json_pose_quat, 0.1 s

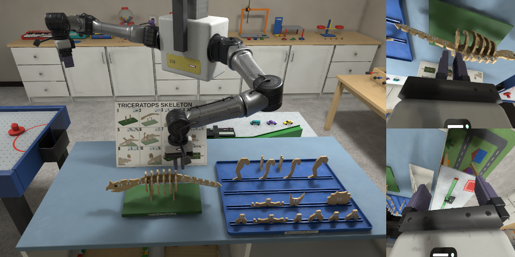R 463 -389 420, 0 0 -100, -40 -91 0, 94. L 543 310 194, 0 1 -100, 66 -75 0, 13. Base. Camera 1126 765 813, -70 -47 -53, -56 83 0
{"right": {"position": [0.463, -0.389, 0.420], "rotation": [0.001, -0.978, 0.207, -0.001], "gripper": 0.094}, "left": {"position": [0.543, 0.310, 0.194], "rotation": [0.003, -0.936, -0.351, -0.001], "gripper": 0.013}, "base": [0.000, 0.000, 0.000]}

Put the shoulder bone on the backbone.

{"right": {"position": [0.463, -0.388, 0.420]}, "left": {"position": [0.530, 0.355, 0.191], "rotation": [0.003, -0.897, -0.443, -0.001], "gripper": 0.024}}
